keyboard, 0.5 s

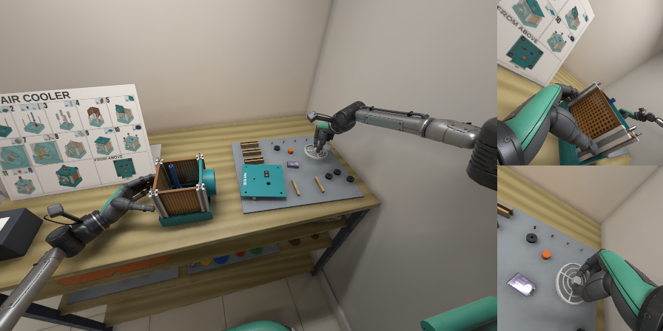R 274 485 594, -5 100 -7, 2 7 100, 5, tips 15 34 124, 16 63 125, 7 45 62, -10 42 56, -22 41 51. L -274 466 357, 98 1 22, 22 0 -98, 96, tips 15 14 122, 22 -107 123, 4 -108 125, -13 -108 121, -28 -105 102. Base. Head -14 41. Camera 550, 1 70 71, 100 -1 0

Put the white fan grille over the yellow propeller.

R> a60 r25 s34 k13 e11 j10 x5
